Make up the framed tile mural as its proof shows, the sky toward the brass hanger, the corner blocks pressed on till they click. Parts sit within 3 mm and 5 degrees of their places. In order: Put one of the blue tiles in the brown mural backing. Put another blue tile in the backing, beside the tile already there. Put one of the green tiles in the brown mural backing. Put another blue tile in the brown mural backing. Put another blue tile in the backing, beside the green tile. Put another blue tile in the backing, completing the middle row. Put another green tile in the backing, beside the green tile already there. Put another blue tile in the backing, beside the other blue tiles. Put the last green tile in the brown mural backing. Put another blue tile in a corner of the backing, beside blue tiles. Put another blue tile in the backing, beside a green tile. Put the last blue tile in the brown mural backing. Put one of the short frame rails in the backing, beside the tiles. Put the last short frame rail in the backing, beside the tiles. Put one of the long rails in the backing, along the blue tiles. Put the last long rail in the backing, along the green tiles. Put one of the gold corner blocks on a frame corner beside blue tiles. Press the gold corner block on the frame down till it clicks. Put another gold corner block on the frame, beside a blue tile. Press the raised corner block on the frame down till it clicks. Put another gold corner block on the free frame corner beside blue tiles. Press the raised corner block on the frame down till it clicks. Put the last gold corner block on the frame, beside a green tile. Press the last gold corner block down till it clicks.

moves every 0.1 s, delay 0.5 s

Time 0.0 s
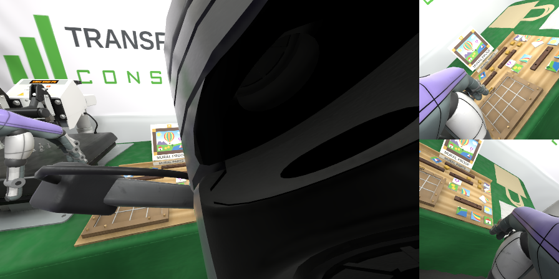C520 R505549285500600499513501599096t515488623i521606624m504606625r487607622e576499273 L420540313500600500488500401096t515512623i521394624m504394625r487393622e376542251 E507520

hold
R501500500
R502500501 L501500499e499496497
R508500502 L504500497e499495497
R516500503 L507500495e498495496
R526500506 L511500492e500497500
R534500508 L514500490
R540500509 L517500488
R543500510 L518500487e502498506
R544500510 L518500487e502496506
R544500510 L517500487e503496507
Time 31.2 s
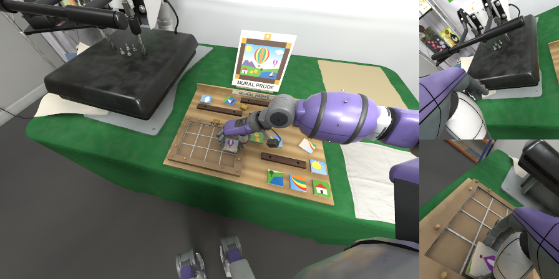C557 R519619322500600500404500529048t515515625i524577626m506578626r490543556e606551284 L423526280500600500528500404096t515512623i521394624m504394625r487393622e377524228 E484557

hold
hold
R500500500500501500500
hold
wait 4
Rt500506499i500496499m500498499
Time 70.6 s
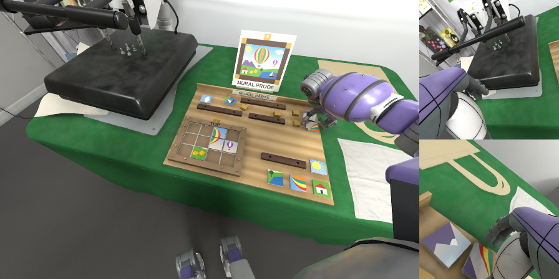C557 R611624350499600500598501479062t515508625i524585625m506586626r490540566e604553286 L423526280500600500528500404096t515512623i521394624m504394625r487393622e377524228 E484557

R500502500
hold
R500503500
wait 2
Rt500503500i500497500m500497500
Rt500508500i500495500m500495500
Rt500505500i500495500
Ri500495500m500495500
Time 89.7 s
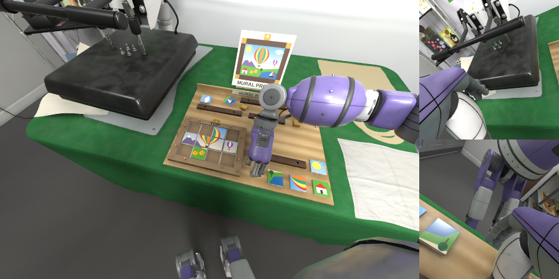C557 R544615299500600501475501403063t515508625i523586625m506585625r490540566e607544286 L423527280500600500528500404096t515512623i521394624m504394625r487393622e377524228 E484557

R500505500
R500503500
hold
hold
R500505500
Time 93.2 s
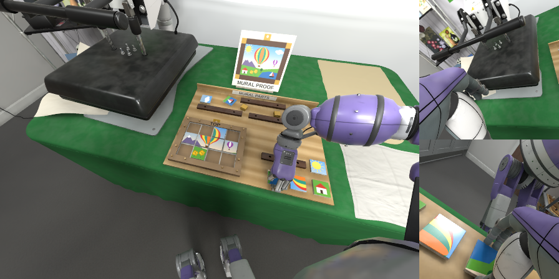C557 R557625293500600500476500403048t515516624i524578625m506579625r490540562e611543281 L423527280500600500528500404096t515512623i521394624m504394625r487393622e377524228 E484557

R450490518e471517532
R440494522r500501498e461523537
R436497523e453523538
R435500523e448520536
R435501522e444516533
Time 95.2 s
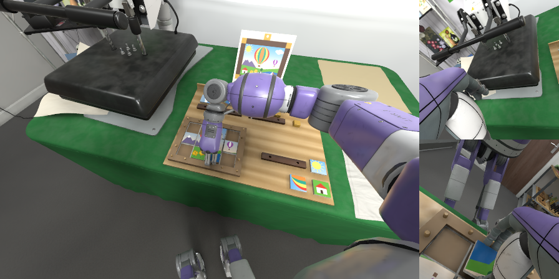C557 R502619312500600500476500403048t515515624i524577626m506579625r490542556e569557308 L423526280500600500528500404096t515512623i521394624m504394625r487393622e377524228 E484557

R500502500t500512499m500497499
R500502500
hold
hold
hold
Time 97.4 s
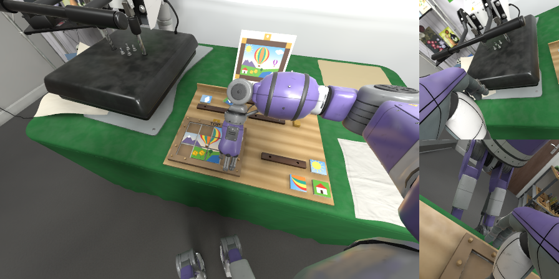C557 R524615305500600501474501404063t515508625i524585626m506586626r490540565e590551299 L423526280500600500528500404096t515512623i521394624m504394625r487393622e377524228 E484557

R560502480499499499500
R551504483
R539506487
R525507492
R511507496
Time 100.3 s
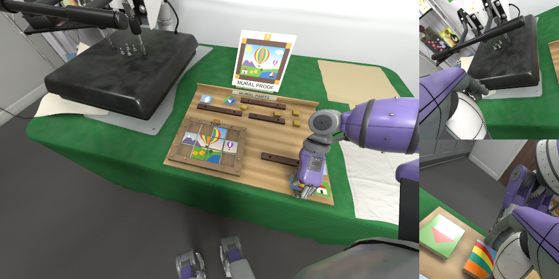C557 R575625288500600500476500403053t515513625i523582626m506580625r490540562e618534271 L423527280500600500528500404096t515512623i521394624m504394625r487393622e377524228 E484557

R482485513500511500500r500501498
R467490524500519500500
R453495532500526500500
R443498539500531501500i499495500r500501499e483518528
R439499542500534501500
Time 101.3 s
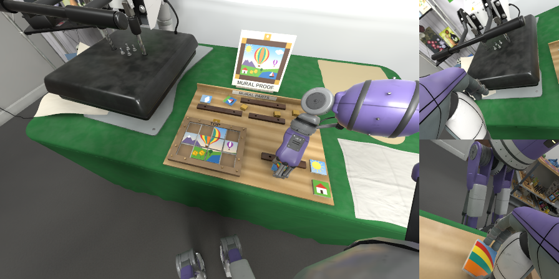C557 R553615304500600500437500422048t515515624i524578625m507578625r490543556e612539281 L423526280500600500528500404096t515512623i521394624m504394625r487393622e377524228 E484557

R437500543501535500500e464510528
R444501538501531501500
R452501533502527501500
R466503524502520501500
R480505514502512500500
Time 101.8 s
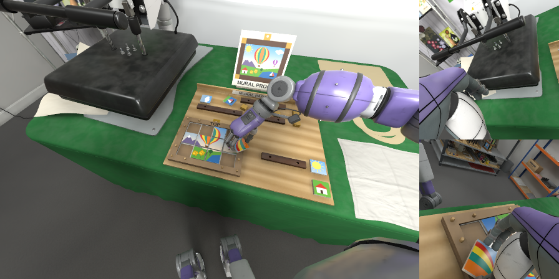C557 R520615326501600499403501475048t515515624i523578625m507578625r490543555e597548295 L423526280500600500528500404096t515512623i521394624m504394625r487393622e377524228 E484557

R492507506501505500500
R498508502
R501507500
R500505500
hold
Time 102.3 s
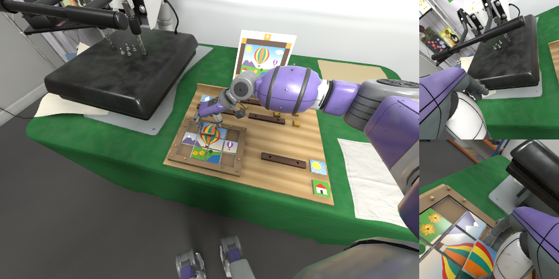C557 R496616343500600499402500522048t515515624i523578625m507578625r490543555e582552304 L423527280500600500528500404096t515512623i521394624m504394625r487393622e377524228 E484557

R500501500
Rt501512499
hold
R501500500
R502500500
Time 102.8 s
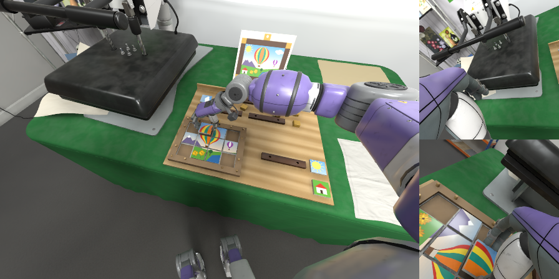C557 R495619344500600500403500524048t515515624i523578625m507578625r490543555e581553305 L423527280500600500528500404096t515512623i521394624m504394625r487393622e377524228 E484557

R503501500
hold
R501502500
hold
hold
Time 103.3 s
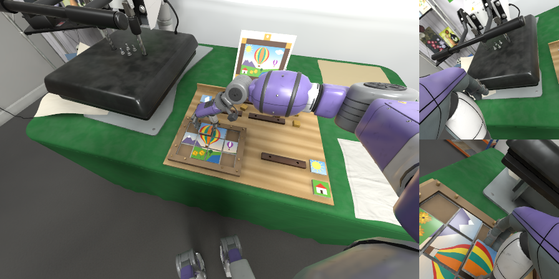C557 R495619344500600500403500524047t515516625i523578625m507578625r490543555e581553304 L423527280500600500528500404096t515512623i521394624m504394625r487393622e377524228 E484557

hold
R500500499500499500500
R499500499
hold
hold
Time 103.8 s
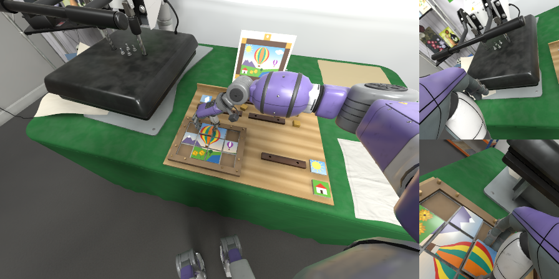C557 R496620344500600500403500524047t515516625i523578625m507578625r490543555e581554304 L423527280500600500528500404096t515512623i521394624m504394625r487393622e377524228 E484557

hold
R500500501
hold
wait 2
Rt501506500i500497500m500497500
R500499500t500501500i500499500m500499500
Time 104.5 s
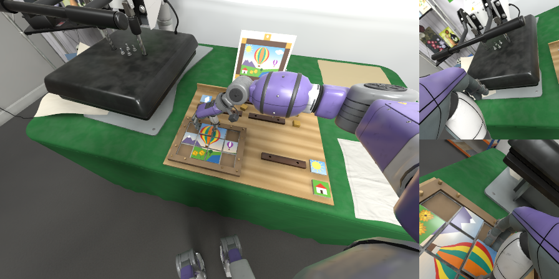C557 R495620343500600500403500523047t515516625i523578625m507578625r490543555e581554304 L423527280500600500528500404096t515512623i521394624m504394625r487393622e377524228 E484557

Rt500499500i500501500m500501500
R500498500t500499500i500502500m500502500
R500497500t500498500i500503500m500503500
R501495500t500493500i500507500m500507500r500498505
R502493499500501500500r500499505
R505492497500503500500r500499505
R513493491500507500500t500499499r500499506
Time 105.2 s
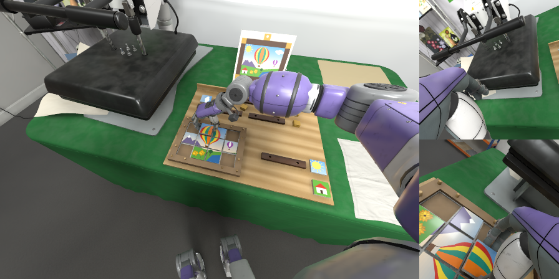C557 R495620344500600500403500523049t515514625i524579626m507578625r490543555e581554304 L423527280500600500528500404096t515512623i521394624m504394625r487393622e377524228 E484557

R525494485500511500500
R539496476500517500500r500499504
R550498470500523500500
R558499464500527500500
R561500462499528500500
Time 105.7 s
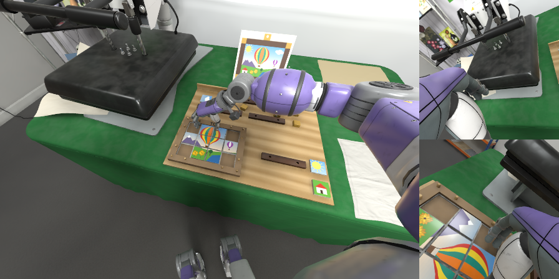C557 R497617343500600500404500526063t515508625i524586626m507585625r490541561e585552303 L423527280500600500528500404096t515512623i521394624m504394625r487393622e377524228 E484557

R561500462499528501500
R563501462500529500500
R563500464500529500500
R566500466500530500500
R568500470499529500500e513452462
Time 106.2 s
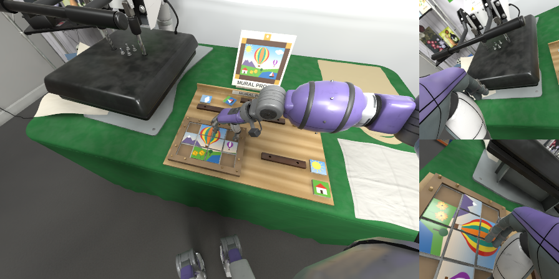C557 R520615328501600500420500560062t515508624i524586626m507585625r490540566e609545284 L423527280500600500528500404096t515512623i521394624m504394625r487393622e377524228 E484557

R570501472499529500500
R573500468500530500500
R569501463500529500500
R559501461500527500500
R545502463500523500500
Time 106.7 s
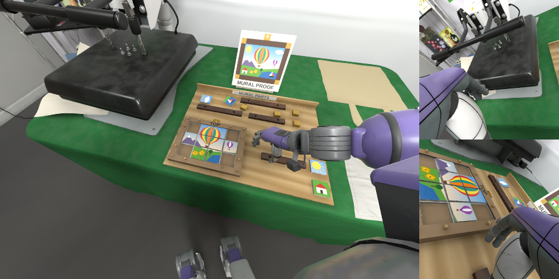C557 R554615310500600500460500591063t515508624i524586626m507585625r490540566e622522261 L423527280500600500528500404096t515512623i521394624m504394625r487393622e377524228 E484557

R529504471500517500500
R518506478499513500500e500500487
R507507489499507500500
R502507495
R499507498
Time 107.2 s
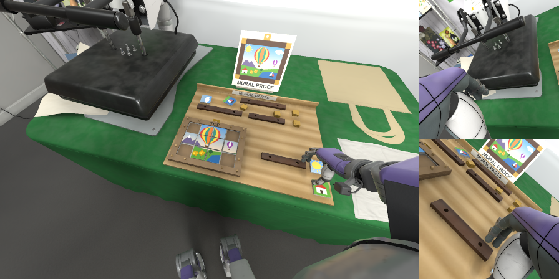C557 R586615293500600500505500600063t515508624i524586626m507585625r490540566e623507245 L423527280500600500528500404096t515512623i521394624m504394625r487393622e377524228 E484557

R499506500
hold
hold
hold
R500505500
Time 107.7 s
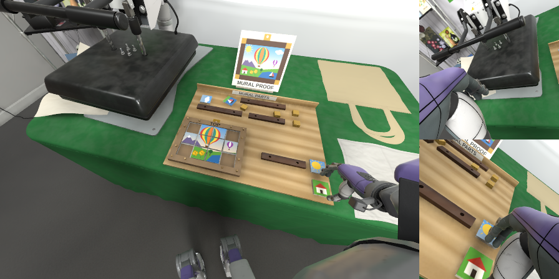C557 R594618283499600500524501597063t515508624i524586626m507585625r490540566e623507240 L423527280500600500528500404096t515512623i521394624m504394625r487393622e377524228 E484557

R500510500
R500513501
R500512500
R500508500
R500505500
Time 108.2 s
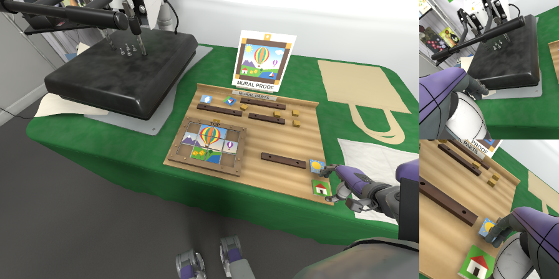C557 R594620283500600499524501597063t515508624i524586626m507585625r490540566e623508241 L423527280500600500528500404096t515512623i521394624m504394625r487393622e377524228 E484557

R500503500
hold
hold
Rt500506501i500495500m500495501
Ri500490500
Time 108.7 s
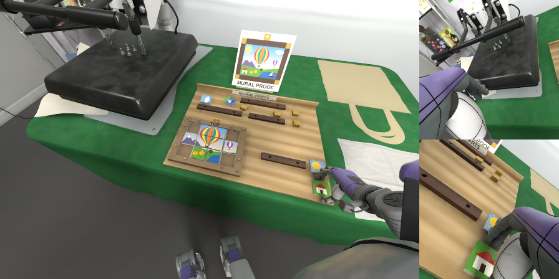C557 R594625284500600500524500597062t515508624i524586626m507585625r490540566e624513245 L423527280500600500528500404096t515512623i521394624m504394625r487393622e377524228 E484557

Rt500506500
Rt500504500i500495500m500495500
Rt500504500i500498500m500495500
Rt500499500
Rm500495500
hold
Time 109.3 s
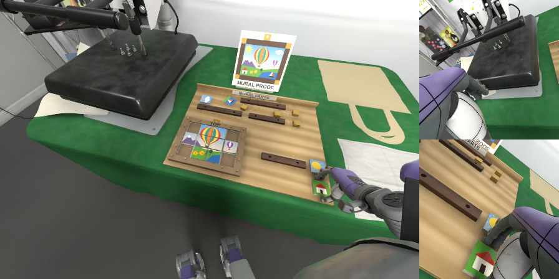C557 R594625284500600500524500597056t515510625i524578626m507584625r490540566e624513245 L423527280500600500528500404096t515512623i521394624m504394625r487393622e377524228 E484557

Rm500495500
Rt500502500i500499500m500499500
Rt500507500i500497500m500497500r500500499
Rt500511499i500494499m499494499r500500497
Rt500513499i499493499m499493499
Ri499492499r500500497
R500500499t501512499i499489499m500496500r500500497
R500495499t501512499
R500488499i499488498m500495499r500500497
R500483500
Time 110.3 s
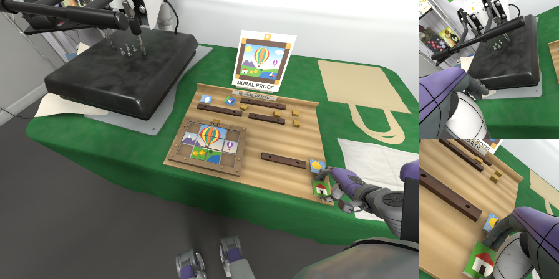C557 R594625284500600500524500597049t515513624i524577626m506579625r490540563e624513245 L423527280500600500528500404096t515512623i521394624m504394625r487393622e377524228 E484557

R500482502t502513498i499490498m500497499r500501497
R502484504
R501487508
R499492513r500501499
R493496521
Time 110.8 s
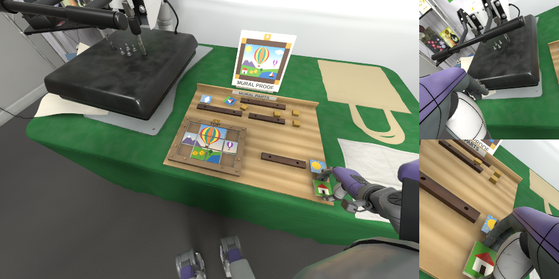C557 R594621284500600500524501597047t515513625i524575626m506576625r490540559e623509242 L423527280500600500528500404096t515512623i521394624m504394625r487393622e377524228 E484557

R487499531
R476500539r500501499
R461500546
R443500547
R426500544
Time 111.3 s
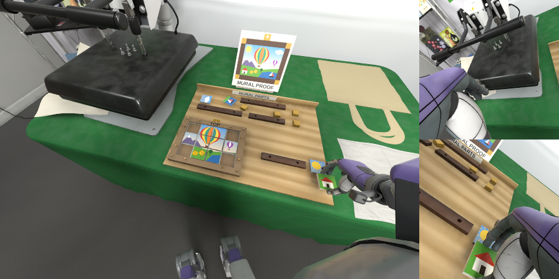C557 R593615289499600499524501597048t515513624i524575626m506576625r490542557e622505241 L423527280500600500528500404096t515512623i521394624m504394625r487393622e377524228 E484557

R417499532
R411499518
R414499503501500499500e451566563
R425500490e445555553
R437500484e447544539
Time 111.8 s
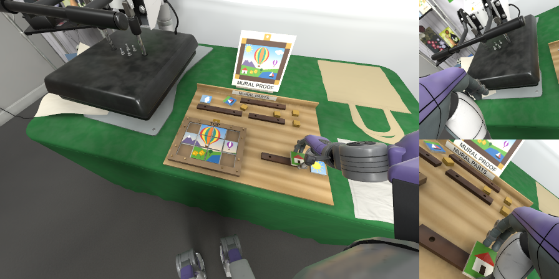C557 R570616311499600499524501597047t515513624i524575626m506577625r490543556e622525262 L423527280500600500528500404096t515512623i521394624m504394625r487393622e377524228 E484557

R446500483e449537529
R452500488e452530522
R454501496e452524519
R453500505t503514499e452518517
R450500511e449514516
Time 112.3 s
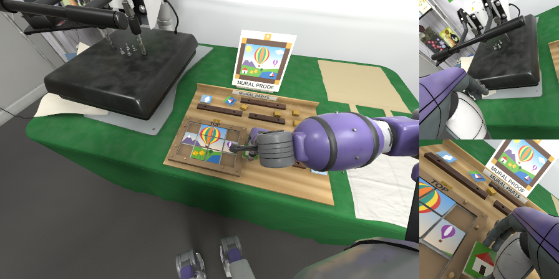C557 R529615312500600500524500597047t515513624i524575626m506576625r490543556e598556290 L423526280500600500528500404096t515512623i521394624m504394625r487393622e377524228 E484557

R446499515500500501500e447511515
R448500516e450506511
R452500515e454503508
R457499513e458500505
R466500511
